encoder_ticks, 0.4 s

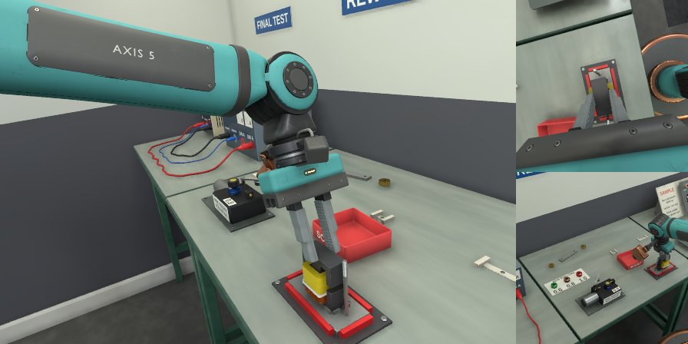R joints 10 -18 125 -21 76 -80, 428 -147 92, -10 -34 -94, -97 25 1, 27. Camera 129 -408 357, 58 74 -34, 75 -65 -12
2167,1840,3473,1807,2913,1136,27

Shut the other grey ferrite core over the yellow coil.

2167,1842,3481,1805,2904,1140,0
